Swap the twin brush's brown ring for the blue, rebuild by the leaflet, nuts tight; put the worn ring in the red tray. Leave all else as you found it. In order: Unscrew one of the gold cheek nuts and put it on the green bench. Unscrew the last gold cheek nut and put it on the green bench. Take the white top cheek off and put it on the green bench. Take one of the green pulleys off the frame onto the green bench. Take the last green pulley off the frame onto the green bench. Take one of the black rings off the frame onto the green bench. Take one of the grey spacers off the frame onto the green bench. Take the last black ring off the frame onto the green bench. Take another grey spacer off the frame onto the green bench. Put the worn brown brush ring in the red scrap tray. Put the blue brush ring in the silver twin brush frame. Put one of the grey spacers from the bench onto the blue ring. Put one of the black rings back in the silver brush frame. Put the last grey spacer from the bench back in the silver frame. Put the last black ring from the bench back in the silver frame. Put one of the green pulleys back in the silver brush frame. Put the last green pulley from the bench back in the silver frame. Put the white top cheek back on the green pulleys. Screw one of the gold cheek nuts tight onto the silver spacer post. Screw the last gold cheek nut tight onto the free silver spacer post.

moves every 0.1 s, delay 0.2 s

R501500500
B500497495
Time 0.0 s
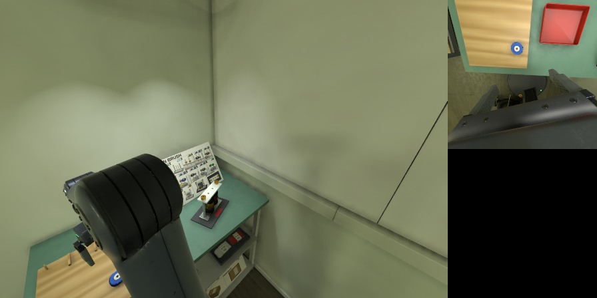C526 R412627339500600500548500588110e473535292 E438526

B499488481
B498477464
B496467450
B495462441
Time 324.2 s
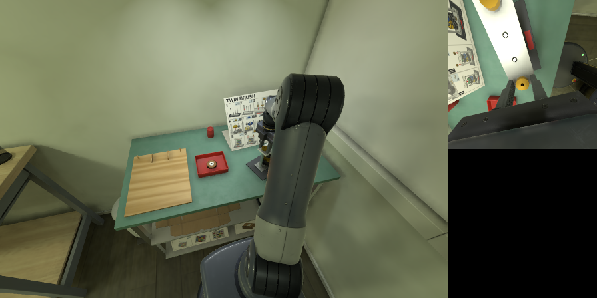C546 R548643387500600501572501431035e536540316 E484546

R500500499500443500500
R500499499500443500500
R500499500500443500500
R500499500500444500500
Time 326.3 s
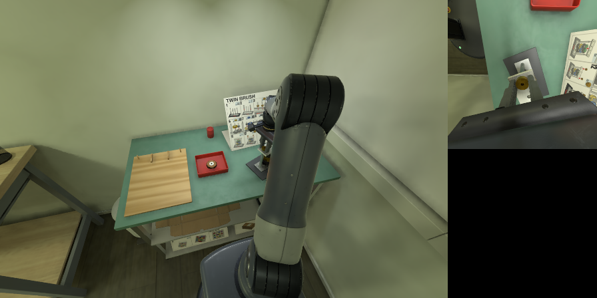C546 R548643387500600500459500591025e536540316 E484546

R500500500500556499500
R500500500500558499500
R500500500500557500500
R500500500500557500500
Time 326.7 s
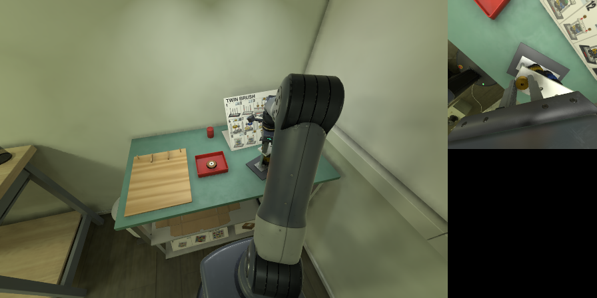C546 R549642386500600500538500592025e537539315 E484546

R500500500500556500500
R500500500500557500500
R500500500500558500500
R500500500500558500500
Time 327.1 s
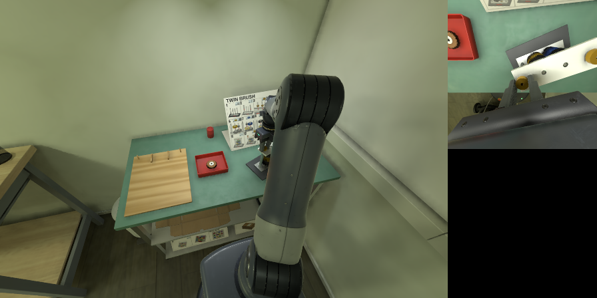C546 R549642386500600500595500530025e537539316 E484546

R500500500500557499500
R500500500500556499500
R500500500500558500500
R500500500500558500500
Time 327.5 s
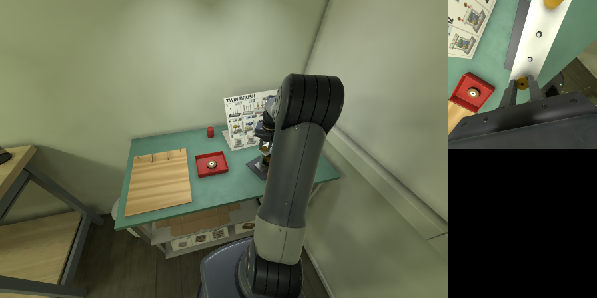C546 R549642386500600500584500446025e537539315 E484546

R500500500500557500500
R500500500500558500500
R500500500500557499500
R500500500500557500500
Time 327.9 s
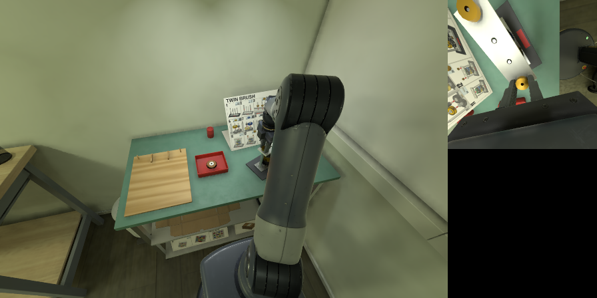C546 R549642386500600500502500400025e537539315 E484546

R500500500500558500500
R500500500500557500500
R500500500500557500500
R500500500500555500500
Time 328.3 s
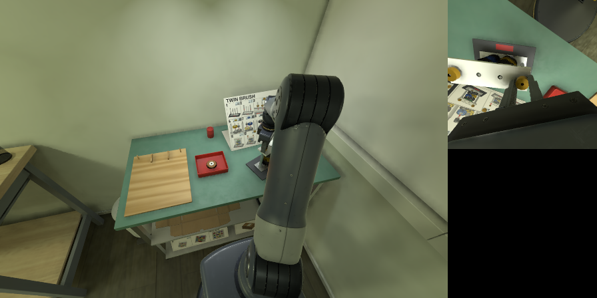C546 R549642386500600500432500427025e537539315 E484546

R500500500500546500500
R500500500500532500500
R500500500500518500500
hold
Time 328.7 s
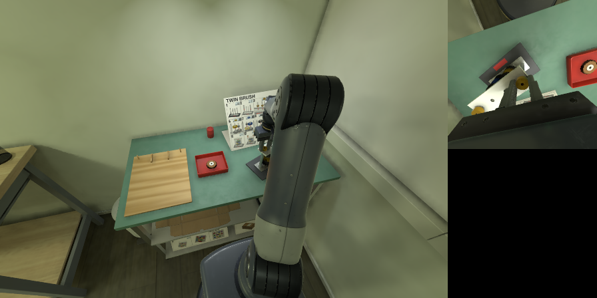C546 R549642386500600500401500486025e537539316 E484546

R500500500500501500500
hold
R500500500500499500514
R500500500500499500509
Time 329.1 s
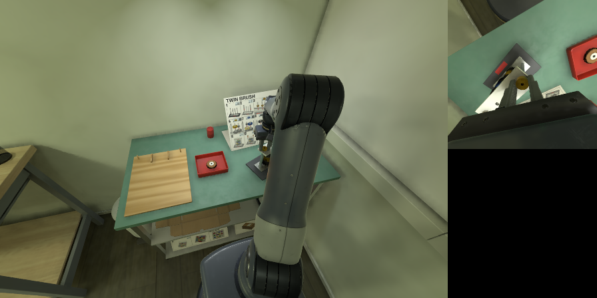C546 R549642386500600500400500491025e537539316 E484546

hold
hold
R501499499500498500500
R501499499500488500500
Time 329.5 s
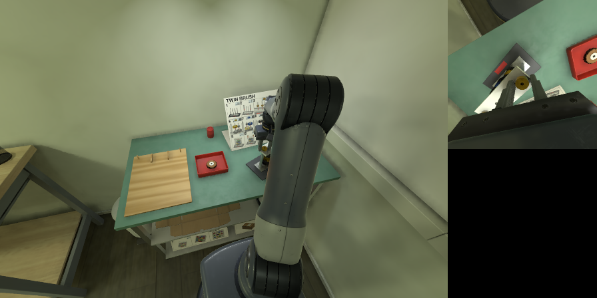C546 R548643388500600500400500491034e536541317 E484546

R500499499500475500500
R500500499500460500500
R500500499500449500500
R500500499500445500500
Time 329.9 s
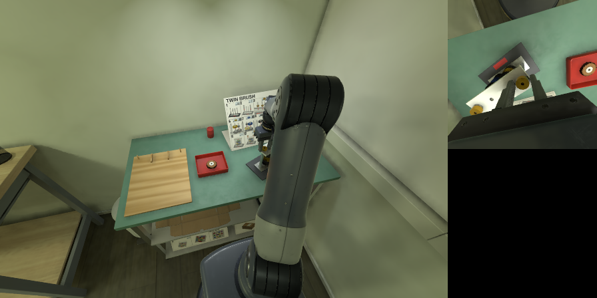C546 R548643388500600500410500456034e536541317 E484546

R500499499500443500500
R500499499500443500500
R500499499500443501500
R500500500500442501500
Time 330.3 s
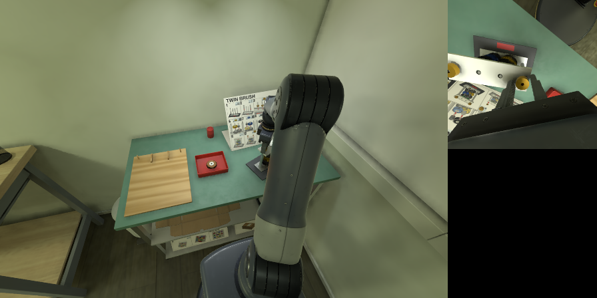C546 R548643387501600500475500403034e535540316 E484546

R501500500500443500500
R500499499500443500500
R500499499500443500500
R500500499500442500500
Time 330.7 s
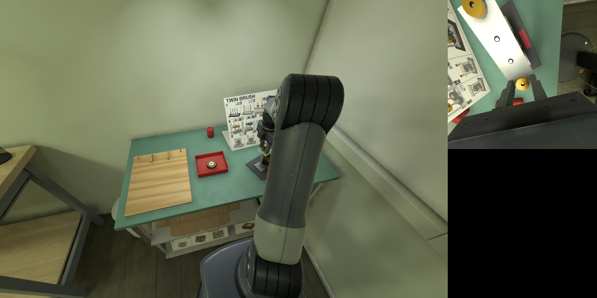C546 R548643387500600500558500418034e535540316 E484546

R500500500500442500500
R500499500500442501500
R500499499500443501500
R501500499500443500500
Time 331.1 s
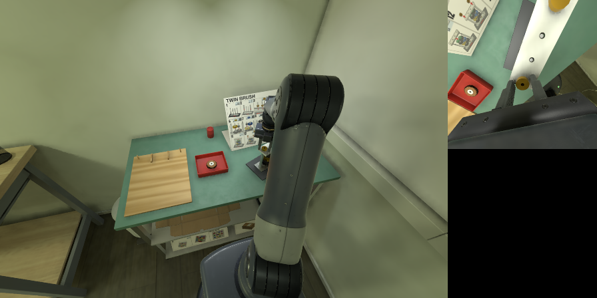C546 R548643388500600500600500503034e536540317 E484546

R500500499500442500500
R500499499500443500500
R500499499501442500500
R500499500500443500500
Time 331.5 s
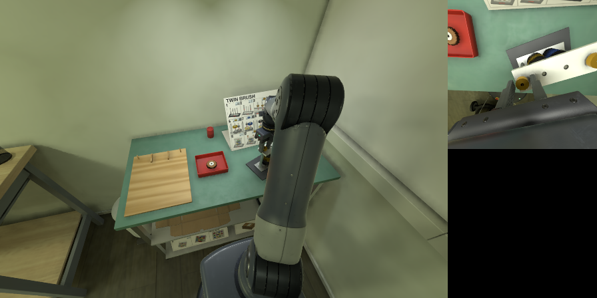C546 R548643387500600500570500571034e536540317 E484546

R500500500500442500500
R500500499500442500500
R501499499500445500500
R500499499500456500500
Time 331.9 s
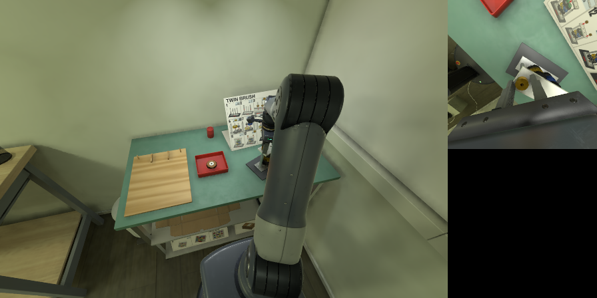C546 R548643387500600500490500599034e536540317 E484546

R500500499500468500482
R500500499500482500500
hold
hold
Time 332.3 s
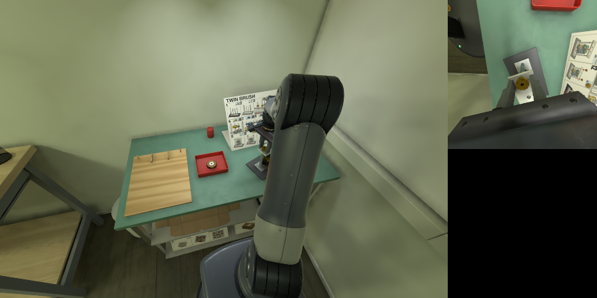C546 R548643387500600500443500582026e535540317 E484546

hold
hold
R500499500500512500500
R500499500500526500500
R500499500501541500500
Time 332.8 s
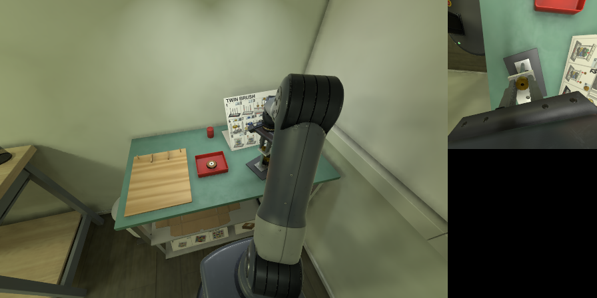C546 R548643387500600500448500586025e535541317 E484546

R500499500501551500500
R500499500500555500500
R500499500500558500500
R500499500500557500500
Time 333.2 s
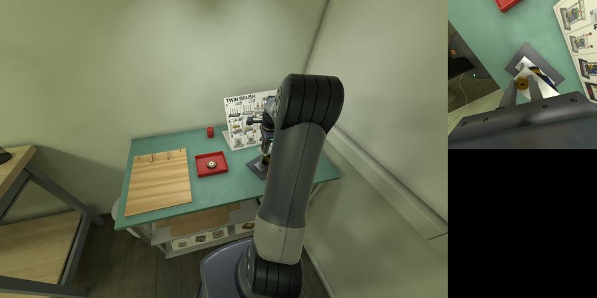C546 R548643387500600500518500598025e536541317 E484546

R500499500500558500500
R500499499500557500500
R500499499500556500500
R500499499500557500500
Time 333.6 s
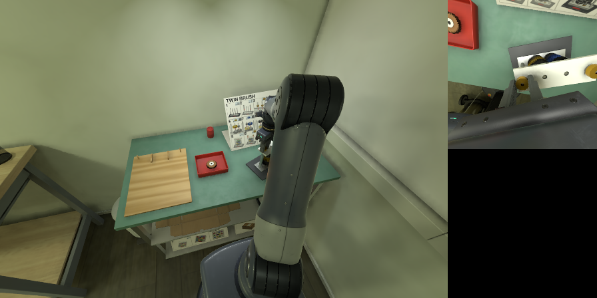C546 R548643387500600500587500549025e536540317 E484546

R500499499500557500500
R500499499500558500500
R500499499500558500500
R500499499500557500500
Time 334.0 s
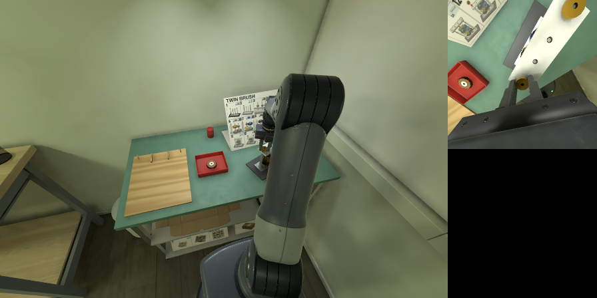C546 R548643387500600501594501465025e536540316 E484546

R500499499500557500500
R500499499499557500500
R500499500499557500500
R500499500500557500500
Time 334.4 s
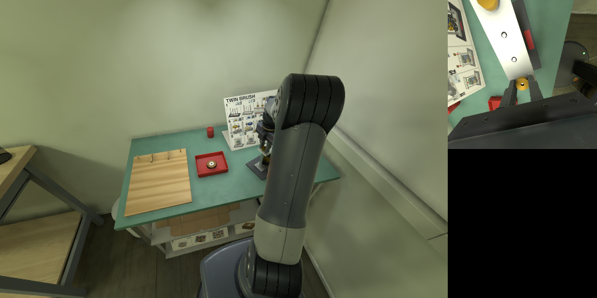C546 R548643387500600501533501406025e536540316 E484546

R500499500500557500500
R500499500500556500500
R500499500500558500500
R500499500500558500500
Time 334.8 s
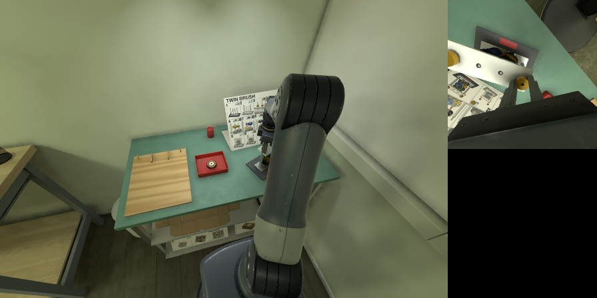C546 R548643387500600501450500413025e536540316 E484546

R500499500499556500500
R500499500499545500500
R500499500500533500500
R500498500500517500500
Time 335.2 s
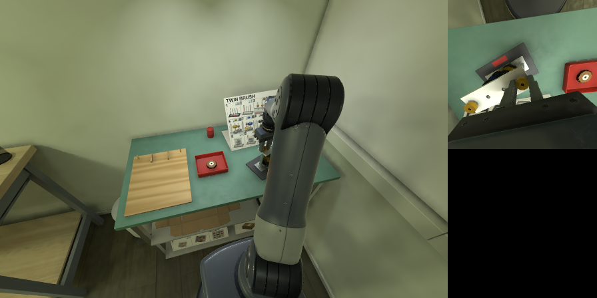C546 R548643387500600500403500476025e536541317 E484546

hold
hold
R500498500500500500514
R500498500500500500509
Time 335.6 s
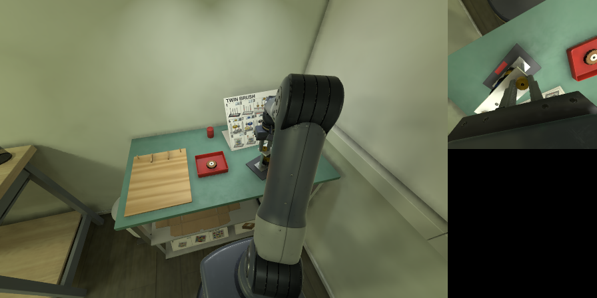C546 R548643387500600500400500490025e536541317 E484546

R500499499
hold
R500500499500498500500
R500500499500488500500
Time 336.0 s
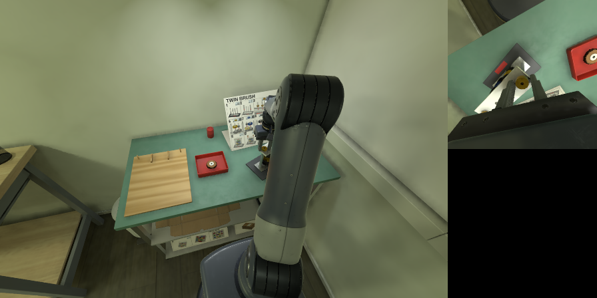C546 R548643387500600500400500491034e536541317 E484546

R501500499500475500500
R501500499501460500500
R500499499501449500500
R500499499500444500500
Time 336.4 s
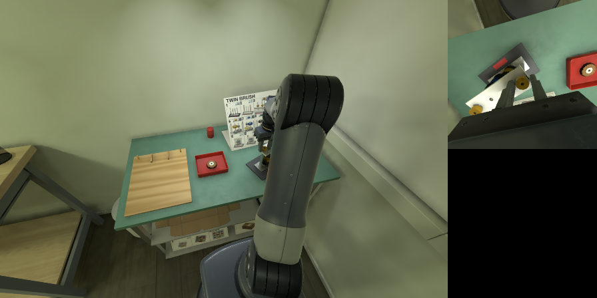C546 R548643387500600501415501447034e536540316 E484546

R500499500500443500500
R500500500500442500500
R500500499500442500500
R500500499500443500500
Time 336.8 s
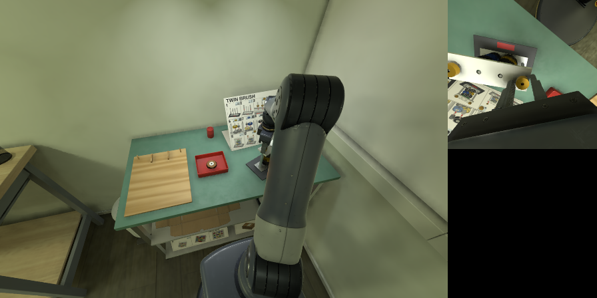C546 R548643388500600501476501403034e535540316 E484546

R500499499500443500500
R500499499500442500500
R500499499500443500500
R501499500500444500500
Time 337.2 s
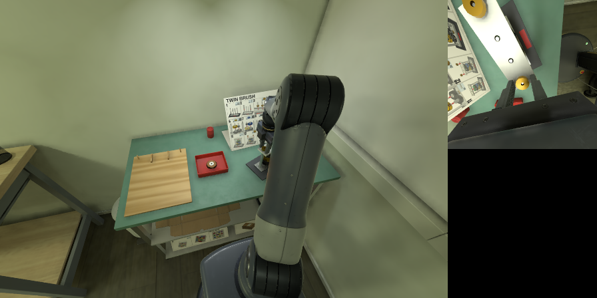C546 R548643387500600501559501420034e535540316 E484546

R501500500500444500500
R500500499500443500500
R500499499500442500500
R500499499500443500500
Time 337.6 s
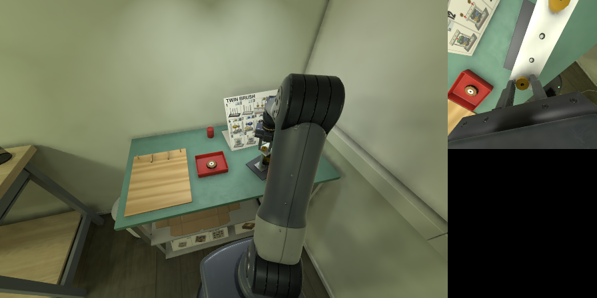C546 R548643387500600501600500493034e536540316 E484546

R500500499500443500500
R500500499500442500500
R500499500500443500500
R500499500500442500500
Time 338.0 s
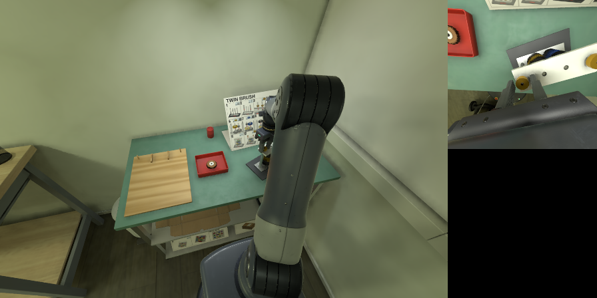C546 R548643387500600500570500572034e536540316 E484546

R500500499500444500500
R500500499500443500500
R500499499501444500500
R500499500501456500500
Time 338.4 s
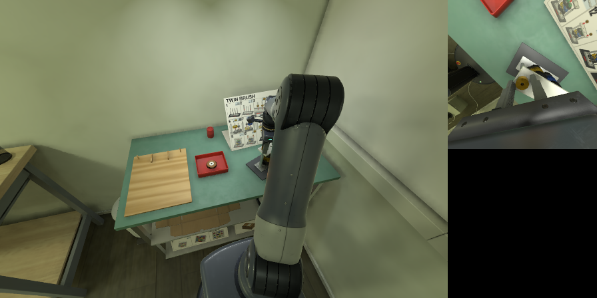C546 R548643387500600500489500599034e536541317 E484546

R501499499500468500482
R501500499500482500500
hold
hold
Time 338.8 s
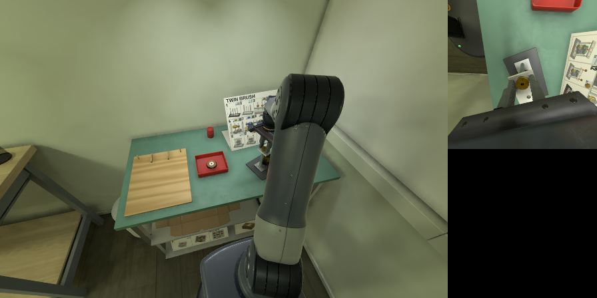C546 R548643387500600500442500582027e536540316 E484546

hold
hold
R500500500500512500500
R500500500500526500500
R500500500500541500500
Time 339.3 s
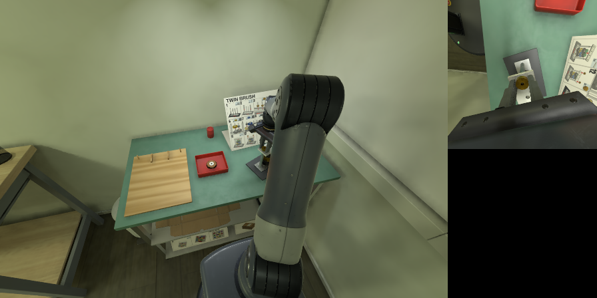C546 R548643387500600500448500585026e536540317 E484546

R500500500500552500500
R500500500500556500500
R500500500500556500500
R500500500500558500500
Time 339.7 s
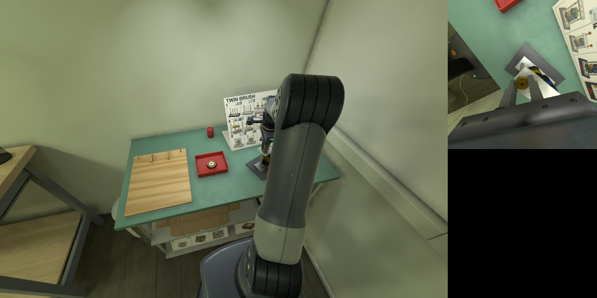C546 R549642386500600500517500599026e537539316 E484546

R500500500500558500500
R500500500500557500500
R500500500500557500500
R500500500499558500500
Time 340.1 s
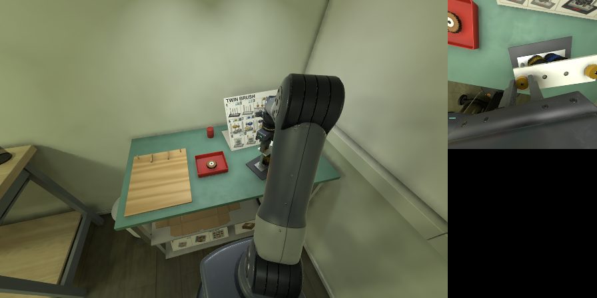C546 R549642386500600501586500551026e537539315 E484546

R500500500499557500500
R500500500500558500500
R500500500500558500500
R500500500500558500500
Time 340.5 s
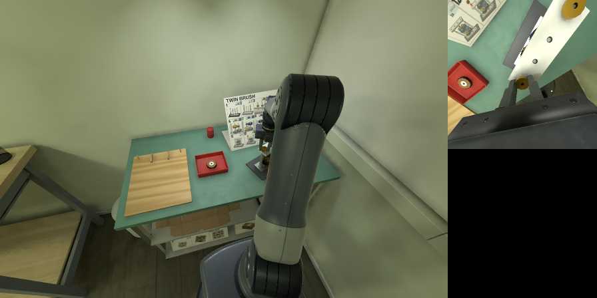C546 R548643387500600500594500466026e536540317 E484546

R500500500500557499500
R500500500500558499500
R500500500500557500500
R500500500500557500500
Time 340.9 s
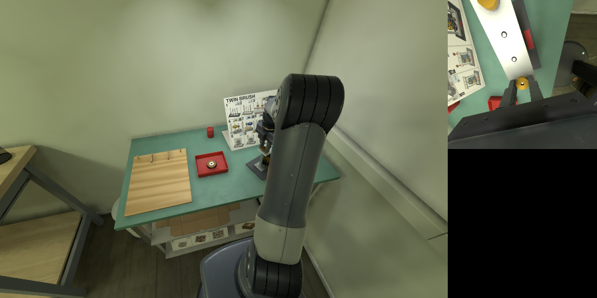C546 R549642386500600500534500406026e537539316 E484546

R500500500500558500500
R500500500500557500500
R500500500500558500500
R500500500500557500500
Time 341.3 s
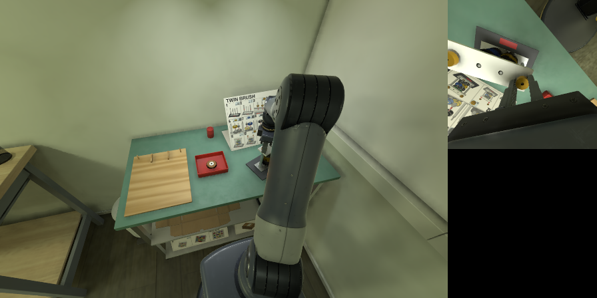C546 R549642387500600501449500414026e537539315 E484546

R500500499500555500500
R500500499499545500500
R500500499499532500500
R500500499500518500500
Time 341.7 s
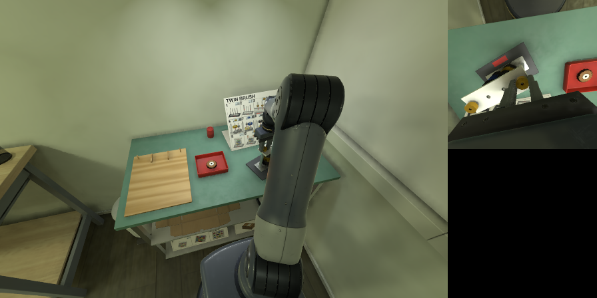C546 R548643387500600500403500475026e536540317 E484546

hold
hold
R500500500500500500515
R500500500500500500509
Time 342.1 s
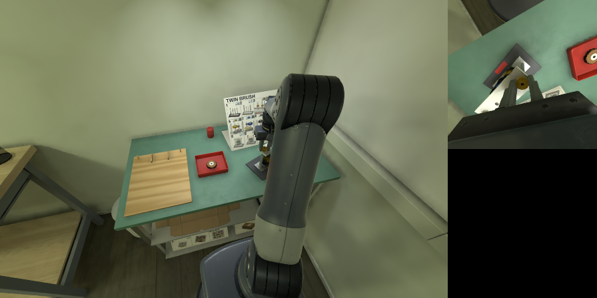C546 R548643387500600500400500491026e536540317 E484546

hold
hold
R501499499500498500500
R501499499500488500500
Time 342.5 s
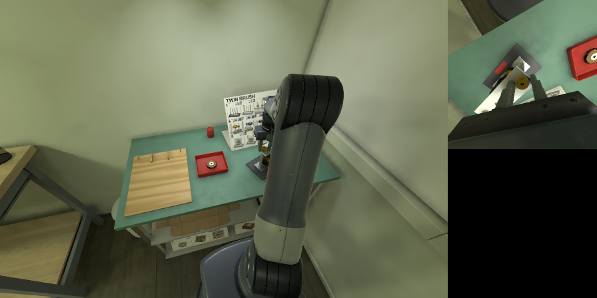C546 R548643388500600500400500491035e536541317 E484546

R500499499500475500500
R500500499500460500500
R500500499500448500500
R500500500500445501500
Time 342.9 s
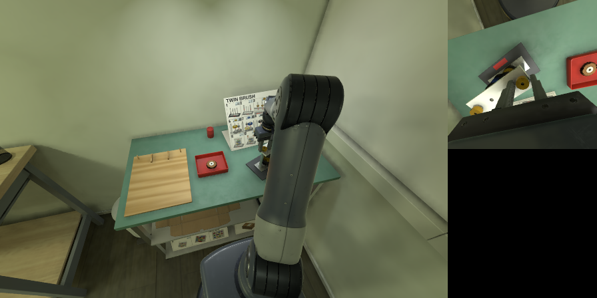C546 R548643387500600500411500455035e535541317 E484546

R500499500500443501500
R500499499500442500500
R500499499501444500500
R500500499500444501500
